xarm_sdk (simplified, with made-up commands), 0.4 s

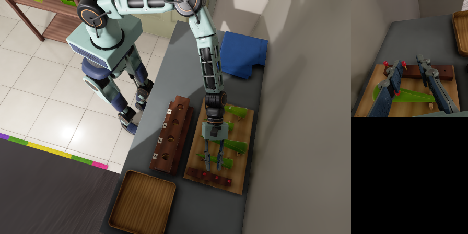R 699 -241 129, 43 -73 -53, -86 -51 -1, 33. Base. Camera 578 -415 950, -14 32 -94, 87 49 4
arm.set_servo_cartesian([698.6, -241.2, 128.9, -179.5, -57.7, -59.8])
arm.set_gripper_position(205)
base.move(0.0, 0.0, 0.0)

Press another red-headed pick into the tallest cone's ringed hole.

arm.set_servo_cartesian([685.1, -277.1, 121.8, -179.5, -59.0, -62.7])
base.move(-0.1, -0.3, 0.0)
